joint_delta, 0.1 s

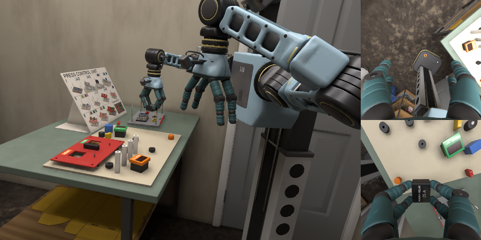R joints 76 72 -71 120 -90 97 -96, 405 -282 957, 0 1 -100, 81 -59 -1, 30, tips 19 -22 130, 19 24 131, -19 23 131, -19 -23 131. L joints 130 85 -96 133 -63 112 -9, 301 300 1091, 0 0 -100, 48 -88 0, 112, tips 19 66 131, 19 -66 131, -19 -66 131, -19 66 131. Torso joints 669. Base. Camera 456 878 1237, -15 -95 -28, -99 13 9

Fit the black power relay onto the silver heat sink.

R503530512467508515653485t500517494i500472489m500473489r500527489 B500500500
